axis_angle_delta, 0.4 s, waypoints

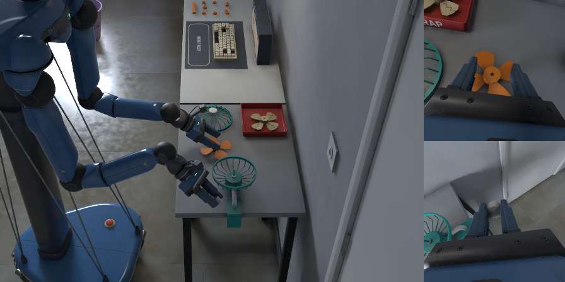R 606 -221 919, 77 -25 -59, -31 -95 0, 25. L 558 196 798, 80 8 -60, 10 -100 0, 62. Camera 730 -1404 2251, -9 74 -67, 99 13 1

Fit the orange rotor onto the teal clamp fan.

right position: 0.0 0.0 0.0; gripper: 0.0
left position: 0.2 0.1 -1.8; rotation: -0.78 -0.52 0.35 0.1
